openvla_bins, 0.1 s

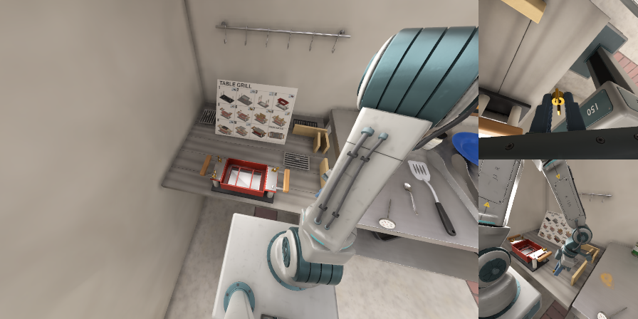R 321 149 626, -33 66 68, 43 75 -51, 16. Base. Camera 718, 0 -57 -82

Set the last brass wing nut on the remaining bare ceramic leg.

118 123 125 129 114 109 0 128 128 128
